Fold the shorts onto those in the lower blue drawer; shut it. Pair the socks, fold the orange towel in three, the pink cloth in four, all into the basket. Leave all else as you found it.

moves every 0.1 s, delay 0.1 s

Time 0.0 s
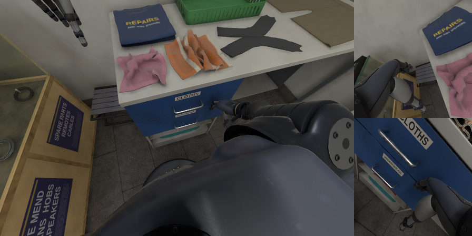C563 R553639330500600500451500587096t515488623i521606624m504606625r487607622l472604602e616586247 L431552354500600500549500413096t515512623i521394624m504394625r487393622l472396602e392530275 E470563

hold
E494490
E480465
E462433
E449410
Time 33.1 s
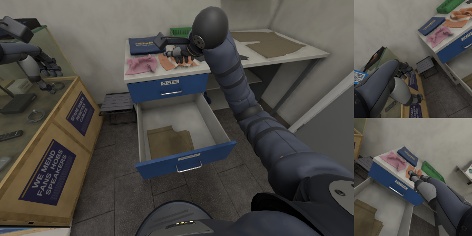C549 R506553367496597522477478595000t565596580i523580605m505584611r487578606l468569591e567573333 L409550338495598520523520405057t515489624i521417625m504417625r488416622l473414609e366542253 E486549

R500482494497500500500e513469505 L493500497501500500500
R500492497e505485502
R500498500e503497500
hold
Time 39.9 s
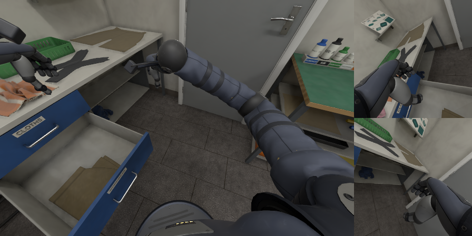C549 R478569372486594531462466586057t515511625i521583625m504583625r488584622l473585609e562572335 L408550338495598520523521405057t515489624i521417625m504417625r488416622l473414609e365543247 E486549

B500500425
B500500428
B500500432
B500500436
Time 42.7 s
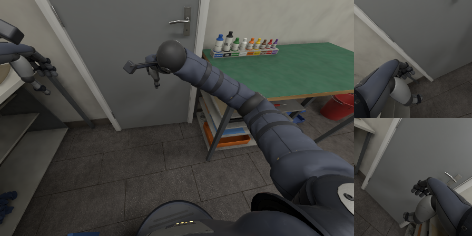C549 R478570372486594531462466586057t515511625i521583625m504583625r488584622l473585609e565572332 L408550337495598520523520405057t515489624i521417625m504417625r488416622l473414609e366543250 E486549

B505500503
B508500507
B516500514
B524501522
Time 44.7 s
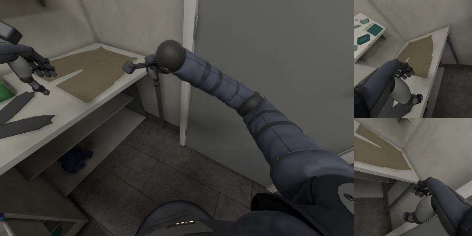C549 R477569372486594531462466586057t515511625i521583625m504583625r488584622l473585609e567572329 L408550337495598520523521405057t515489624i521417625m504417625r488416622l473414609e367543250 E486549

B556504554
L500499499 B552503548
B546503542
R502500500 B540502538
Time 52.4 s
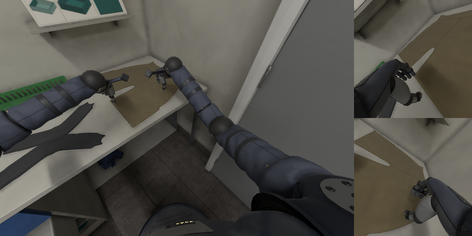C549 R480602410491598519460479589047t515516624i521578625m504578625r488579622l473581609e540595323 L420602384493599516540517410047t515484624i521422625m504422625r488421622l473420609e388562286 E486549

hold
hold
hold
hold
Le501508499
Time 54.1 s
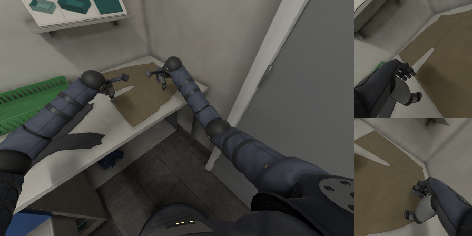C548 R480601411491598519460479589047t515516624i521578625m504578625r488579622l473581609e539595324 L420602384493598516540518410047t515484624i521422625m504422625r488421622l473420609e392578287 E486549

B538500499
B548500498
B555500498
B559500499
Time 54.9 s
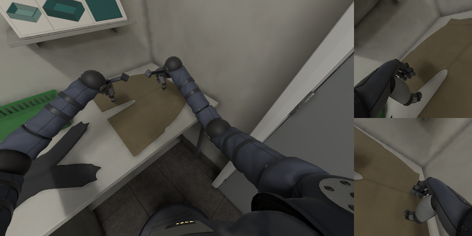C549 R480603410492598519460480589047t515516624i521578625m504578625r488579622l473581609e539594325 L420603383493599515540517410047t515484624i521422625m504422625r488421622l473420609e392578288 E486549

B533500500
B520500500
B509500502
B510500512
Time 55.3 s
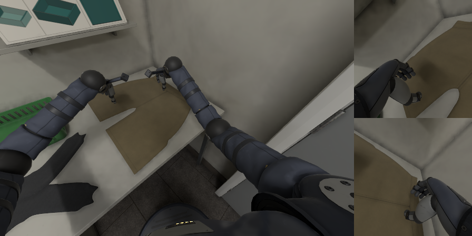C549 R480603410492598518460480589047t515516624i521578625m504578625r488579622l473581609e540594323 L420603383493599515540517410047t515484624i521422625m504422625r488421622l473420609e393578285 E486549

B523500528
R497502502 L497502501 B539501543
R495506505 L495506505 B548502552
B550502553
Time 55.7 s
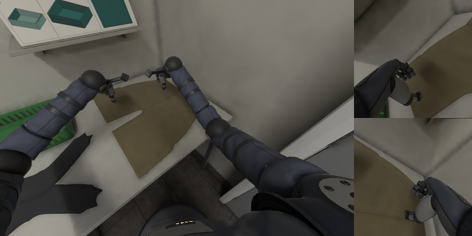C548 R480602411491598519460479589047t515516624i521578625m504578625r488579622l473581609e536595327 L420602383493598516540518410047t515484624i521422625m504422625r488421622l473420609e390578286 E486549

B544502546
B532501534
B517500518
R504498498 L503497498
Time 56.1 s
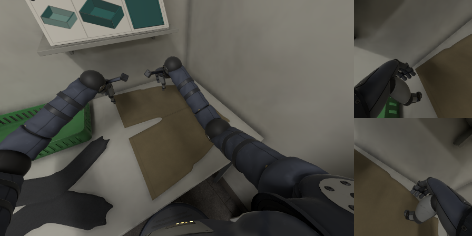C549 R480603410492598518460480589047t515516624i521578625m504578625r488579622l473581609e540594323 L420603383493599515540517410047t515484624i521422625m504422625r488421622l473420609e393578285 E486549

hold
L502498498
hold
hold
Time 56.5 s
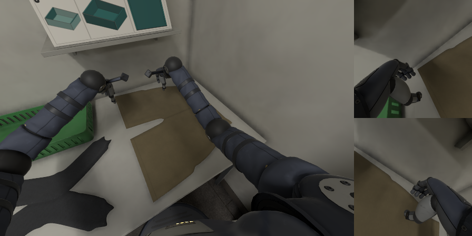C548 R480602411491598519460479589047t515516624i521578625m504578625r488579622l473581609e539595324 L420602384493598516540517410047t515484624i521422625m504422625r488421622l473420609e392578286 E486549

hold
hold
hold
hold
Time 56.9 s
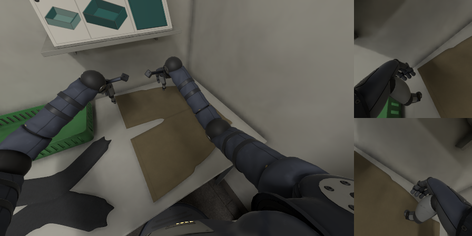C549 R480602410491598519460479589047t515516624i521578625m504578625r488579622l473581609e539595323 L420602383493599516540517410047t515484624i521422625m504422625r488421622l473420609e392578286 E486549

R501500501
R507500504499500500500e508496504 L500500504
R514500508499500499500e516491509 L499500507499499500500
R522501513498500499500e522487511 L499501512498499499500
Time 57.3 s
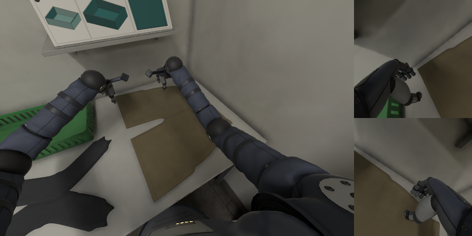C549 R482602412492598518460480589047t515516624i521578625m504578625r488579622l473581609e543593325 L420602385493599516540517410047t515484624i521422625m504422625r488421622l473420609e394577287 E486549

R528502516496500499500e521485511 L499503515498499499500
R532503519496499499500 L498505518498499499500
R533506520496499498500 L498507519497499499500
R533508520496499498500 L498509519497499498500
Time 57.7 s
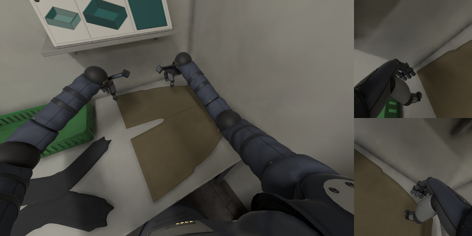C549 R497604420494599512459487590047t515516624i521578625m504578625r488579622l473581609e550586329 L419605393495599511542512410047t515484624i521422625m504422625r488421622l473420609e399575292 E486549

R533510520496498498500 L498511520498499498500
R533513520496498497500 L497514521497499499500
R531515519495498497500 L497517520497500499500
R527519516496497498500 L498519518497500499500
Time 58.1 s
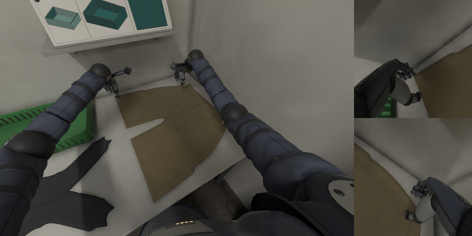C549 R510609427497600506456494590047t515516624i521578625m504578625r488579622l473581609e552579332 L418610400497600506543507410047t515484624i521422625m504422625r488421622l473420609e409573299 E486549

R521521513497497498500 L498520515498499499500
R515520509497498498500 L499517511499500499500
R509516505498498499500 L499513507499500499500
R504509502 L499507503
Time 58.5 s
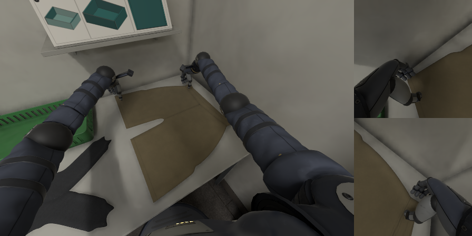C549 R519618432499600500452500588047t515516624i521578625m504578625r488579622l473581609e549570335 L418618406499600503543503410047t515484624i521422625m504422625r488421622l473420609e418572303 E486549

R501502500
hold
hold
R500500500
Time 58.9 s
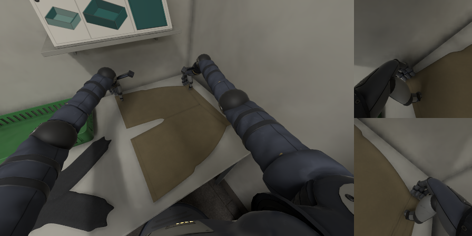C549 R519619432500600500452500588047t515516624i521578625m504578625r488579622l473581609e549570335 L418619407499600502544503410047t515484624i521422625m504422625r488421622l473420609e418572303 E486549

R500501500 L500501500
R500502500 L500502500
R500502500 L500503500
R500503500 L500503499
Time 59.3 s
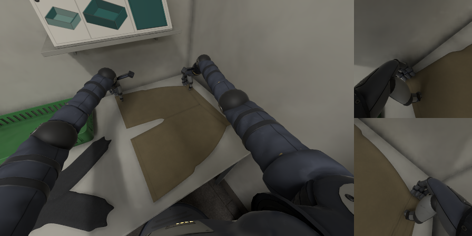C549 R519620432500600500452500588047t515516624i521578625m504578625r488579622l473581609e549570335 L418620407499600502544503410047t515484624i521422625m504422625r488421622l473420609e418572303 E486549

R499503500 L500503499
R499503499 L499503500
R500503499 L500503500
R501504500 L500503500
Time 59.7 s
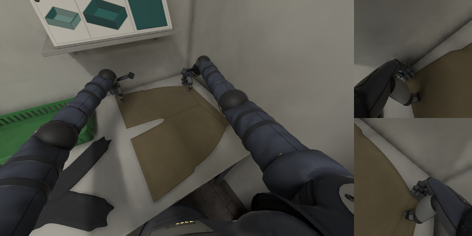C549 R519621432500600500452500588047t515516624i521578625m504578625r488579622l473581609e548571335 L418621407499600503544503410047t515484624i521422625m504422625r488421622l473420609e419573303 E486549

R500504500 L500504500
R500504500 L500505500
hold
Rt500499501
R500505501 Lt500500501
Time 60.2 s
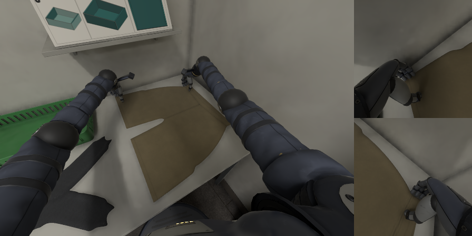C548 R519621433500600500452500588046t515517624i521578625m504578625r488579622l473581609e548570335 L418621407499600503544503410047t515484624i521422625m504422625r488421622l473420609e419573304 E486549

hold
hold
hold
Rt500505500i500495500m500495500r500495500l500493500 Lt500495500i500505500m500504500r500505500l500504500
hold
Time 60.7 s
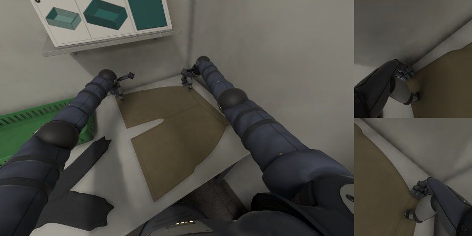C548 R519621433500600500452500588043t515517625i521575625m504575625r488576622l472576609e547569336 L418621407499600502544502410043t515483625i521425625m504424625r488424622l473422609e419573304 E486549

Ri500495500m500495500r500495500l500494500 L499506501i500505500m500504500r500505500l500504500
R500506501t500506500i500495500m500495500r500495500l500494500 Lt500494499i500504500m500504500r500505500l500504500
Ri500495500m500495500r500495500l500494500 L499506501i500504500m500504500r500505500l500504500
Rt500507499i500495500m500495500r500495500l500495500 Li500504500m500504500r500505500l500504500
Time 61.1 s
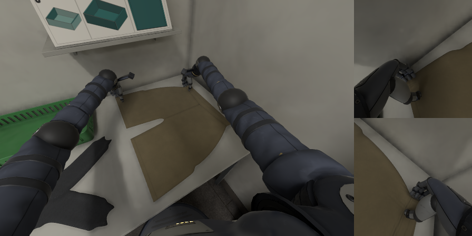C548 R519621433500600500452500588036t515519625i521570625m504570625r488570622l472570609e547570336 L418621407499600502544502410036t514480624i521430625m504429625r488430622l473427609e419573304 E486549

Rt500502499i500495500m500495500r500495500l500495500 Lt501495500i500504500m500504500r500505500l500505500
R500507502i500495500m500495500r500495500l500495500 Li500505500m500504500r500505500l500505500
Ri500495500m500494500r500494500l500495500 Li500505500m500504500r500505500l500505500
Ri500495500m500494500r500494500l500496500 Lt500494500i500505500m500504500r500505500l500505500
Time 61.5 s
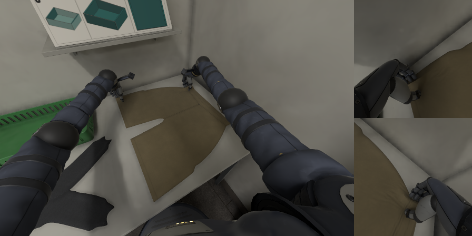C548 R519621433500600500452500588030t515519624i521564626m504564626r488564622l472563609e547569336 L418621407499600503544503410030t515479625i521435625m504434625r488436622l472433609e419573304 E486549

Rt500501500i500495500m500494500r500494500l500496500 Lt500494500i500505500m500504500r500505500l500505500
Ri500494500m500494500r500494500l500496500 Lt500496500i500505500m500504500r500505500l500505500
Ri500494499m500494499r500494500l500496500 Lt500499500i500505500m500504501r500505500l500505500
Ri500494499m500494499r500494500l500496500 Li500506500m500504501r500505500l500506500
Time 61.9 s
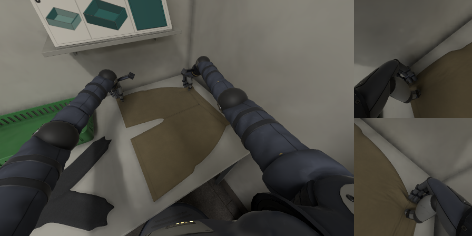C548 R519621433500600500452500588023t515519624i521558626m504557626r488556622l472558609e547569336 L418621407499600503544503410023t515477625i521441626m504439625r488442622l472439609e419573304 E486549

R501507501i500495500m500494500r500494499l500495500 Li500506500m500505500r500506500l500506500
Ri500496500m500495500r500494499l501495500 Li500507500m500506500r500506500l500506500
Ri500495500m500495500r500495500l501495500 Li500507499m500506499r500506500l500506500
Ri500495499m500495499l500495500 Li500508498m500506499r500505500l500506500
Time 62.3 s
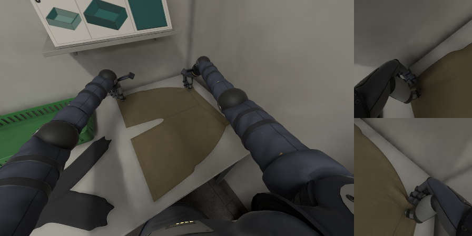C548 R519621433500600500452500588017t515519624i521552626m504550626r488549622l472552609e547569336 L418621407499600503544503410016t515478625i521448626m504445626r488450622l472447610e419573304 E486549

Ri500495499r500498500l500497500 Lm500505500
Rt501513499i500496499 Lm500504500
Rt502528493i499489495m501495497 L499507501m500505500
Rt504541486i498482491m501490495 Lt501479496i499507497m500503498
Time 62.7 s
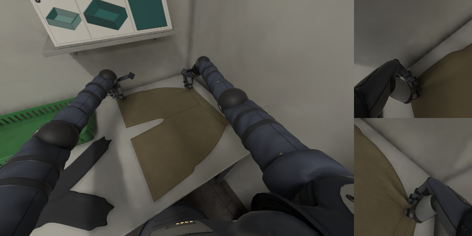C548 R519621433500600500452500588004t516527624i521546624m504546624r487547622l472549609e547569336 L418621407499600503544503410011t515478625i521453624m504451625r488453622l472451610e419573304 E486549

Rt504539484i497481490m501490495 L499506501t503464489i498514493m500506496
Rt504536484 Lt505456481i497518490m501509494
Rt504537483i497479489
Rt504538483m500489494
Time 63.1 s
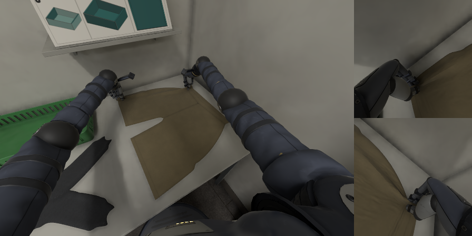C548 R519621433500600500452499588002t516530624i521547625m505547625r487547622l472549609e547570336 L418621407499600503544503410000t516468624i521453624m504454623r488453622l472451610e419573304 E486549

Lt504461481m502509496
hold
Rt504539482 Lt504461481m502509496
hold
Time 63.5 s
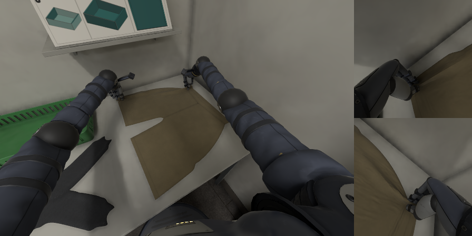C548 R519621433500600500452499588002t516531624i521547625m504547625r487547622l472549609e548570336 L418621407499600503544503410000t516467624i522453625m503455624r488453622l472451610e419573304 E486549

R500506501
Lt504461480
hold
hold
hold
hold
L499505501
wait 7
R501503500 L500500499
